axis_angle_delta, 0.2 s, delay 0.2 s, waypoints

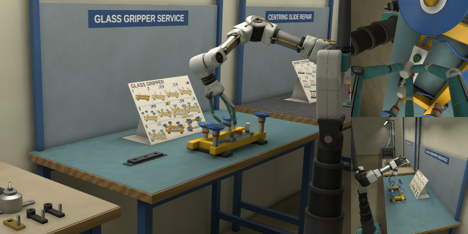R 410 71 125, -41 -27 -87, 84 -48 -25, 16, tips 0 -19 199, 8 5 198, -13 7 199. Base. Camera -277 2154 618, 41 -89 -21, -91 -42 2

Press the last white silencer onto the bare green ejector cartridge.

position: 0.1 0.0 -0.1; rotation: -0.89 -0.46 -0.04 0.1; gripper: 0.1; thumb: 0.0 0.6 -0.2; index: -0.2 -0.1 -0.1; middle: 0.5 -0.7 -0.3
base: 0.0 0.0 0.0
